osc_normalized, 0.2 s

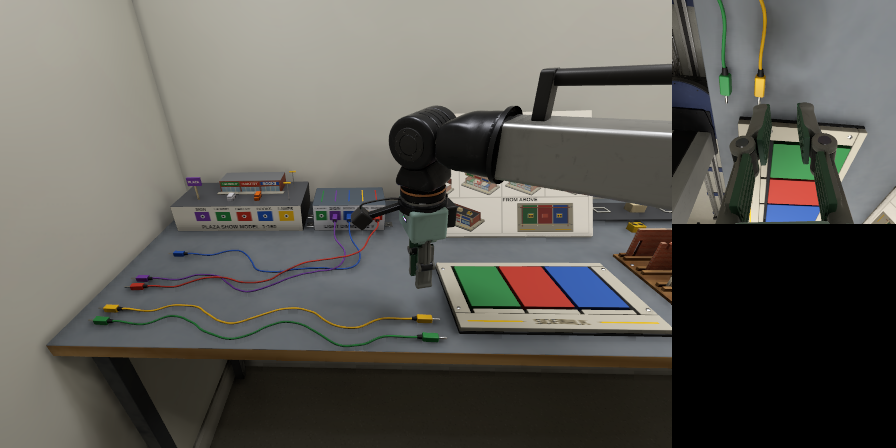R 551 -481 85, -8 -2 -100, 14 -99 0, 22. Base. Camera 660 -56 421, 6 -87 -49, -100 -5 -3

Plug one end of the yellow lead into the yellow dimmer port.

[-0.018, 0.082, -0.091, 0.009, 0.000, -0.121, 0.54, 0.000, 0.000, 0.000]
